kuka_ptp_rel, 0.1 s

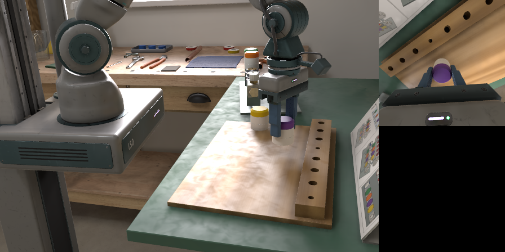R joints -30 34 -37 119 34 37 4, 494 -1 71, 1 0 -100, -57 -82 -1, 44. Torso joints 585. Base. Camera 484 -824 397, -21 91 -36, 98 21 -6

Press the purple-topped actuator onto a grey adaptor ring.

PTP_REL {A1 -4.72, A2 -1.52, A3 -1.49, A4 0.44, A5 -1.32, A6 0.92, A7 5.68}
GRIP(34.0)
